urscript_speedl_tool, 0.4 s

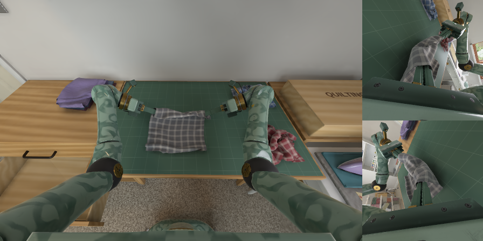R 116 443 392, -88 48 1, 35 64 69, 2. L -103 440 391, 88 48 0, 35 -64 -69, 2. Base. Head 0 52. Camera 1323, 0 78 62, 100 0 0

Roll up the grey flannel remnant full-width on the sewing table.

speedl(in_tool([0.014, 0.079, 0.036, -0.32, -0.26, 0.26]), a=5) # right
rq_move(252) # right
speedl(in_tool([0.015, -0.080, 0.036, 0.34, -0.26, -0.25]), a=5) # left
rq_move(245) # left
set_base([0.000, 0.000, 0.000])
set_head([0.00, 0.00])
